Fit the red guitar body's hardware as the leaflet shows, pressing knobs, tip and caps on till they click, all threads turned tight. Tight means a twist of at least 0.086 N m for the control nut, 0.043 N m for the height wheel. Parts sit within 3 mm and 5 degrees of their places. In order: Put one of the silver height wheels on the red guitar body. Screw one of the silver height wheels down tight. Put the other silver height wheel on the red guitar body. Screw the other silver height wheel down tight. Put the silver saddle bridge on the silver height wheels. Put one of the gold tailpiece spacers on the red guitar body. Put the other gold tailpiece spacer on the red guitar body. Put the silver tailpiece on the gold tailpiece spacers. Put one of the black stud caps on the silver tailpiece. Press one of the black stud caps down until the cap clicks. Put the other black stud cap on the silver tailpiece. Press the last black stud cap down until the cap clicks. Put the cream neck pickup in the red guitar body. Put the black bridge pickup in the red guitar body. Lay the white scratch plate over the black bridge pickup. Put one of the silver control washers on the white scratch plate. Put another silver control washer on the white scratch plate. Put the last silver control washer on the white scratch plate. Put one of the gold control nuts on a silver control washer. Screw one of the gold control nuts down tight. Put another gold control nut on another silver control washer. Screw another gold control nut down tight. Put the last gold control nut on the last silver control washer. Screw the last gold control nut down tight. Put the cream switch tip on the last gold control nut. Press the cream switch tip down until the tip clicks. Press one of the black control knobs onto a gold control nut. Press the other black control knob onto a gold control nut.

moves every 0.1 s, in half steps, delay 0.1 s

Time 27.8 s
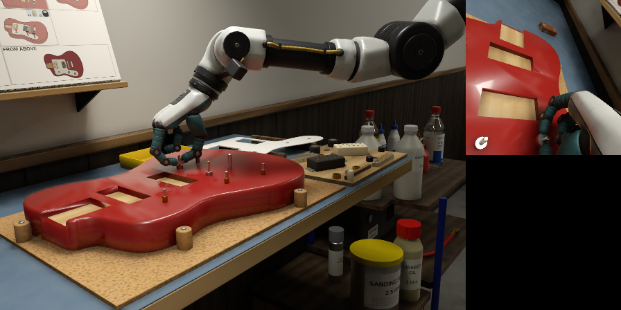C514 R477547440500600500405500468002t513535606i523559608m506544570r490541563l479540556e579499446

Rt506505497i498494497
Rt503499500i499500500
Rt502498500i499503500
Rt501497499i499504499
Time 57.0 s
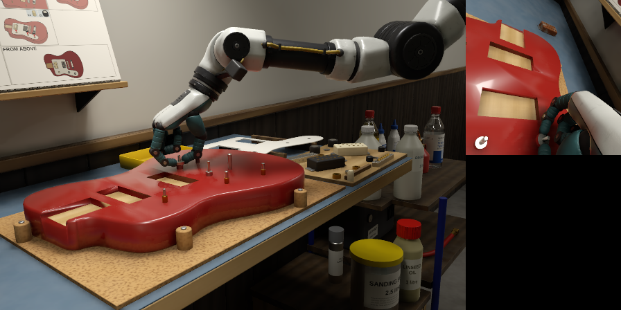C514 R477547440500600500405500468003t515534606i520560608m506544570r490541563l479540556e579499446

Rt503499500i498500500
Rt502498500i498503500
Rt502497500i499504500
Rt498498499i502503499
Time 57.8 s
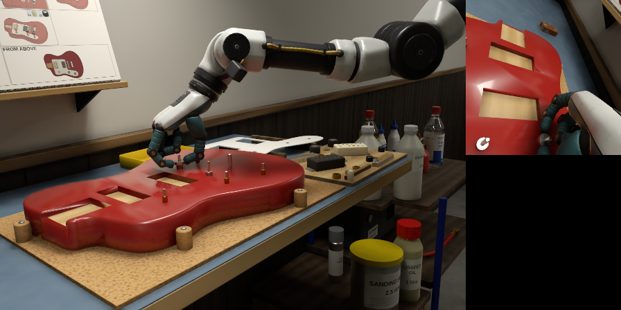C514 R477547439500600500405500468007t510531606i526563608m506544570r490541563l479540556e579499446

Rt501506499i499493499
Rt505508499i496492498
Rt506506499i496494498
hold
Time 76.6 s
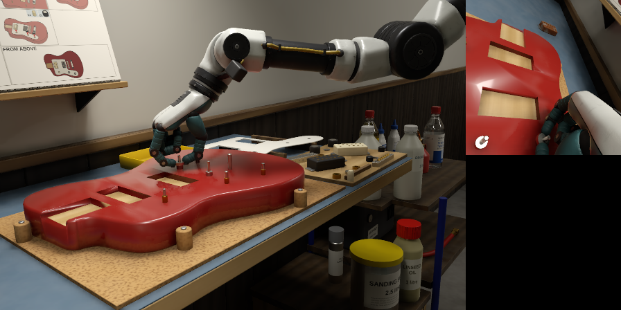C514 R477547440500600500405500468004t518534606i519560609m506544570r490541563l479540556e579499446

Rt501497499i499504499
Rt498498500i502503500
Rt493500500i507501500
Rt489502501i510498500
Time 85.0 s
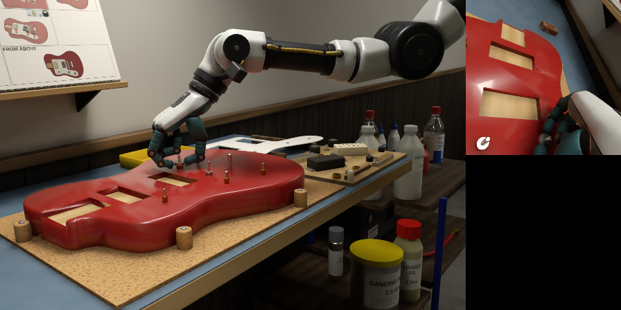C514 R477548439500600500405500468009t519531606i519565608m506544570r490541563l479540556e579499446

Rt499499501m500500502r500500501l500500501
Rt499498500i499501499m500499504r500500502l500500502
Rt499498500
Rt499505500i500495499r500500502l500499502
Rt499505500i500495500m500500501
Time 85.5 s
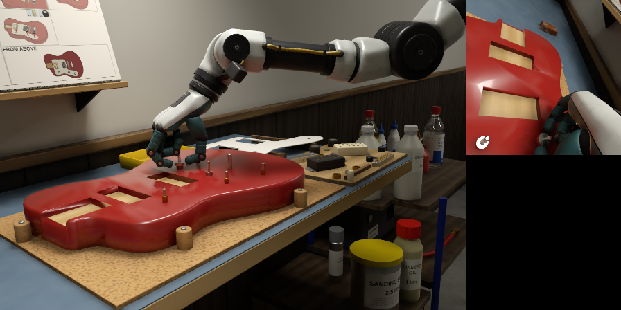C514 R477548439500600500405500468009t518530606i518564608m506543574r490541565l478540559e579499446

Rt500504500
Rt500497500i500498500
Rt500500499i500498499
Rt501503498i501496498m500500497r500500497l501500498
Rt500502499i500497499
Rm500500497r500500497l501500497
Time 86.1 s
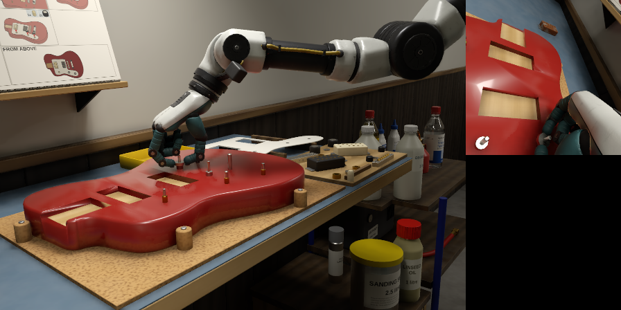C514 R477548440500600500405500469005t518532606i518560607m506543572r490541564l479539558e579499446

Rt500502500m500500497r500500497
Rm500500497l500500498
Rr500501498l500501498
hold
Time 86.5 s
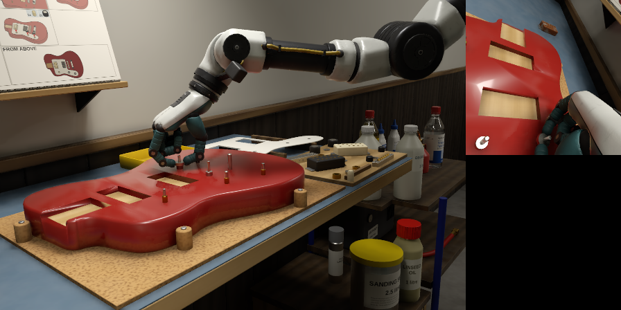C514 R477548440500600500405500469005t518532606i518561608m506543568r490541561l479540555e579499446

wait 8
Rt500503499m500500501r500500501l500500501
Rt500498500i500504500m500500502r500500502l500500502
Ri501505500m500500503r500500503
Rt496498500i504503500m500500503r500500503l500500502
Rt491500500i508500500m500500503l500500502
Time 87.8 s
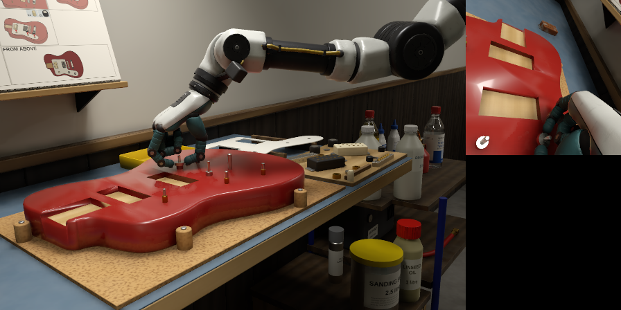C514 R477548440500600500405500468009t517530606i520565608m506543571r491541563l479540557e579499446

Rt489502500i510497500r500500502
Rt492503500i507496500m500501502l501500501
Rt498504499i502495499l501500501
Rt503506499i497493498r500500501
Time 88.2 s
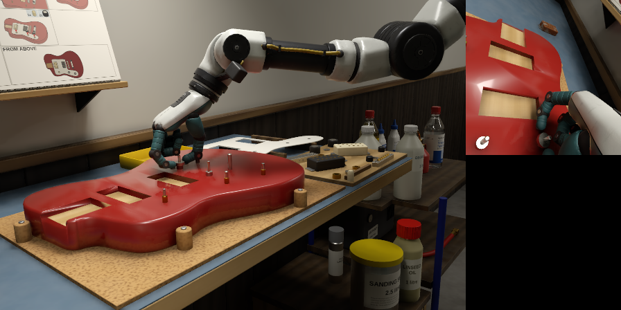C514 R477548439500600500405500468005t506532606i529561608m506544573r491541565l479540558e579499446

Rt505508499i495492498m500500501
Rt505505499r500500501l500500501
Rm500500501
Rt505503498i497497498r500500501
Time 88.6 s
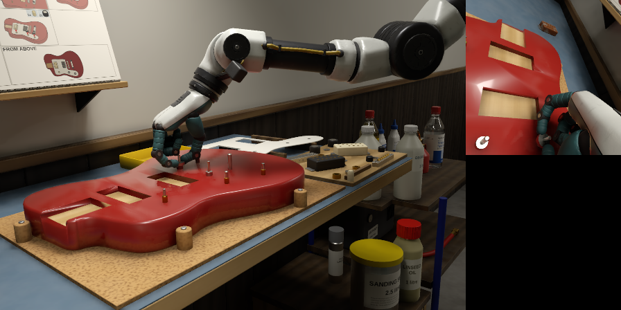C514 R477547440500600500405500469000t509536606i526557608m506544575r491541566l479540559e579499446

Rt506503499
Rt507503498i496497497
Rt507503498i496497498m500500501
Rt507504498i496496498
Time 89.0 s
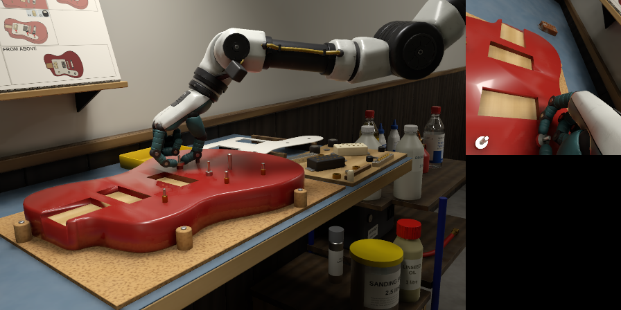C514 R477547440500600500405500468002t513535606i523559608m506544575r491541567l479540560e579499446

Rt506504498
Ri499495498
Rt503498500i499501500
Rt502497500i498504500
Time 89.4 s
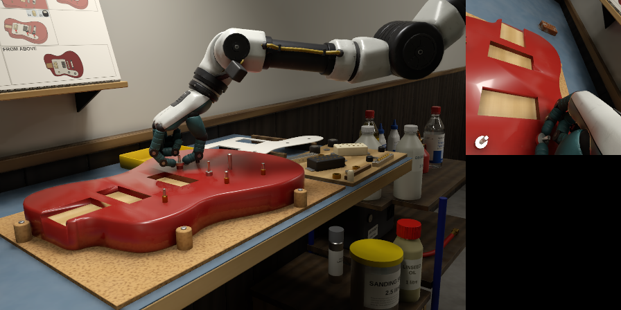C514 R477547440500600500405500468004t518533606i519560608m506544576r491541567l479540560e579499446

Rt502497500i499505500
Rt498498500i502504500
Rt492500500i506501500l500500501
Rt488501500i510498500
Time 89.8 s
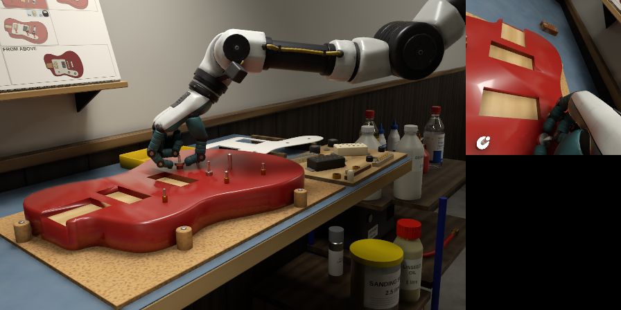C514 R477548439500600500405500468009t516530606i520565608m506544576r491541567l479540560e579499446

Rt489502500i510496500
Rt494503500i505495499
Rt500506499i499493498
Rt505508499i496492498
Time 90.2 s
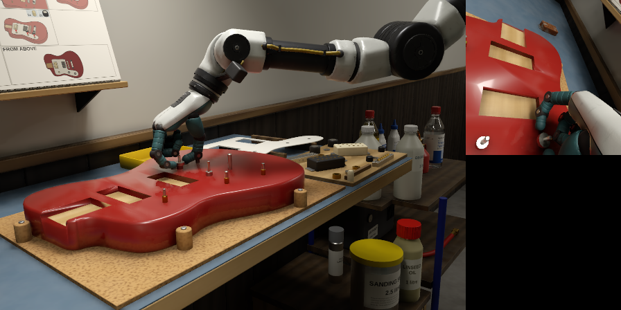C514 R477548439500600500405500468003t506534606i529559607m506544576r491541567l479540560e579499446

Rt506506499i495493498
Rt505504499i497496499
Rt505503498i497497498
Rt505503498i496497498
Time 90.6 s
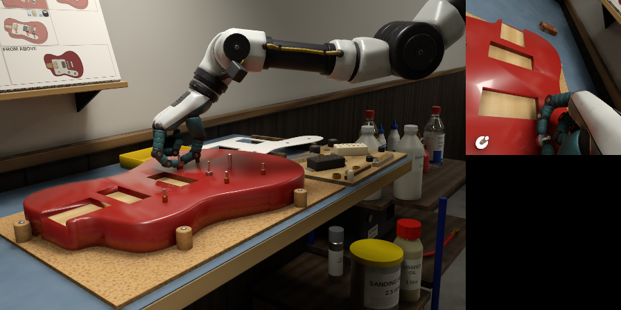C514 R477547440500600500405500469000t510536606i526557608m506544576r491541567l479540560e579499446

Rt506503498
Rt507503498i496497498
Rt507504498i496497498
Rt507504498
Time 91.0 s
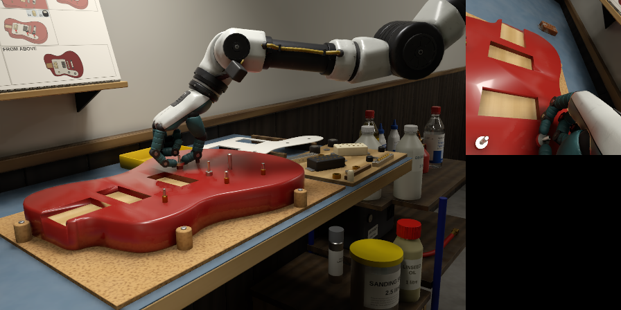C514 R477547440500600500405500468002t514534606i521560608m506544576r491541567l479540560e579499446

hold
Rt504498500i499501500
Rt503497500i499503500
Rt503496500i499505500
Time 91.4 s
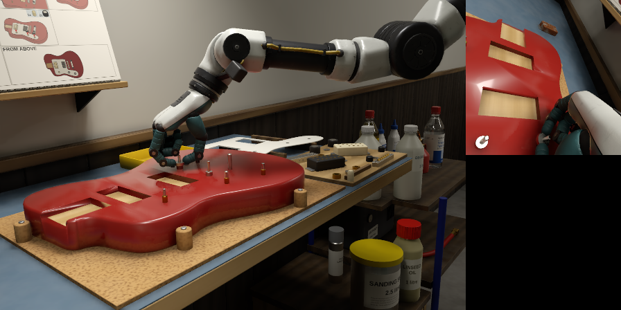C514 R477548440500600500405500468006t518532606i518561608m506544576r491541567l479540560e579499446

Rt500498500
Rt495499500i504502500
Rt490501500i509499500
Rt488502500i511496500
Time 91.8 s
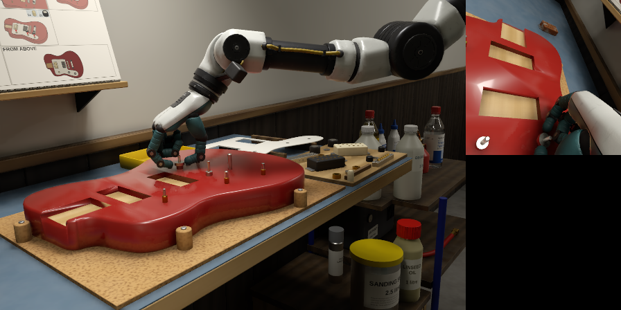C514 R477548439500600500405500468009t514530606i523565608m506544576r491541567l479540560e579499446

Rt492503500i507495499
Rt498505500i501494499
Rt503507499i496493498
Rt505508498i495492498
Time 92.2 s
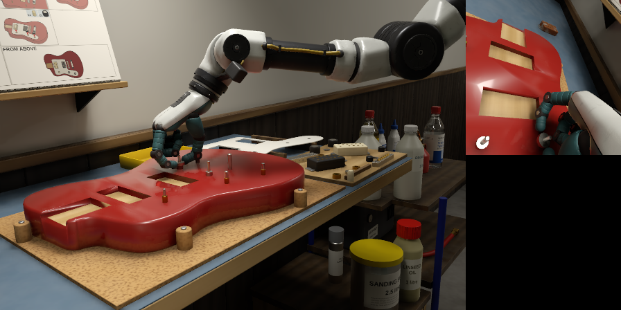C514 R477548440500600500405500468001t507535606i527558607m506544576r491541567l479540560e579499446

Rt505505499i497495499
Ri497496498
Rt506503498
Rt507503497i496497497
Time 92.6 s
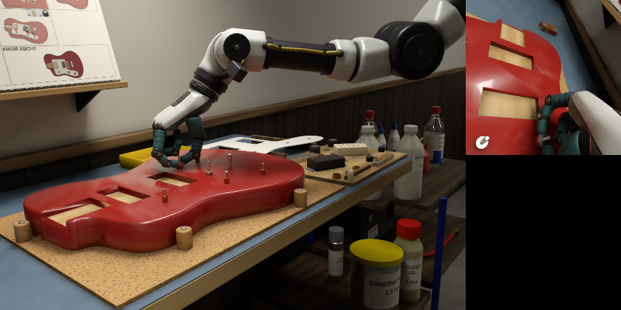C514 R477547439500600500405500468000t509536607i525557608m506544576r491541567l479540560e579499446

Rt508503498i496497498
Rt508504498i496497498
Rt508504498i496496498
Rt508504498
